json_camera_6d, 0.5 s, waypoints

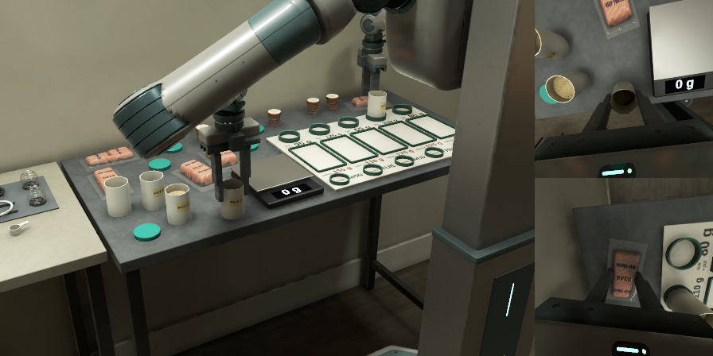R 339 -259 2074, 1 88 47, 27 45 -85, 50. L -81 32 1435, 1 88 47, 88 -23 42, 54. Base. Camera 761, -1 -88 -47
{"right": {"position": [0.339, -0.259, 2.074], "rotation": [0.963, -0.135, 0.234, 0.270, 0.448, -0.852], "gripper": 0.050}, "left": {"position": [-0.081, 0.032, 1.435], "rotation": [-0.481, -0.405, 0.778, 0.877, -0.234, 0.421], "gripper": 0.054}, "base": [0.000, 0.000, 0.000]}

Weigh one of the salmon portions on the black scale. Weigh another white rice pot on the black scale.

{"right": {"position": [0.336, -0.305, 2.046], "rotation": [0.963, -0.134, 0.235, 0.270, 0.448, -0.852], "gripper": 0.030}, "left": {"position": [-0.115, -0.041, 1.406], "rotation": [-0.481, -0.405, 0.778, 0.877, -0.234, 0.421], "gripper": 0.046}, "base": [0.000, 0.000, 0.000]}
